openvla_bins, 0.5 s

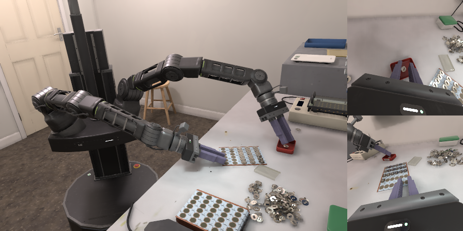R 170 152 886, 94 33 10, -5 43 -90, 18. L 429 92 937, 37 91 -21, -87 26 -41, 23. Camera 549, -7 -90 -42

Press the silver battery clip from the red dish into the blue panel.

128 133 131 128 128 128 41 129 137 133 128 128 128 53
